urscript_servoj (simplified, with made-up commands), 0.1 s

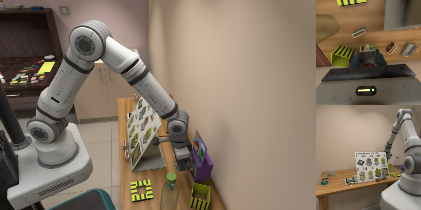R joints 39 29 111 5 33 -22, 470 -322 98, 12 -4 -99, 37 93 1, 41. Torso joints 440. Base. Camera 90 -715 734, 46 70 -55, 84 -54 3
servoj([0.6844, 0.5080, 1.9386, 0.0858, 0.5733, -0.3768])
rq_move(160)
set_torso([0.440])
set_base([0.000, 0.000, 0.0000])

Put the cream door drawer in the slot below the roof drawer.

servoj([0.7007, 0.4810, 2.0281, 0.2474, 0.3780, -0.5432])
rq_move(165)
